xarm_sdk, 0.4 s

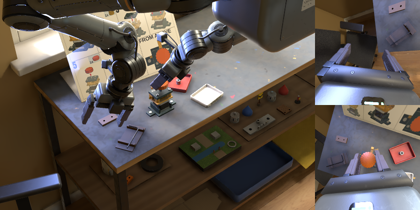R 423 25 117, 51 24 -83, 42 -91 0, 43. L 335 289 164, 30 27 -91, -32 -87 -37, 94. Base. Camera -629 799 1148, 61 -44 -66, -60 -80 -2
right.set_servo_cartesian([423.5, 25.4, 116.6, -179.9, -34.2, 24.6])
right.set_gripper_position(393)
left.set_servo_cartesian([335.3, 289.1, 163.6, -158.1, -10.3, -24.2])
left.set_gripper_position(850)
base.move(0.0, 0.0, 0.0)

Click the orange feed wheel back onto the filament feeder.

right.set_servo_cartesian([423.8, 25.3, 113.9, -179.9, -34.2, 24.6])
right.set_gripper_position(170)
left.set_servo_cartesian([335.4, 289.0, 163.6, -158.1, -10.3, -24.2])
base.move(-0.1, 0.1, 0.0)
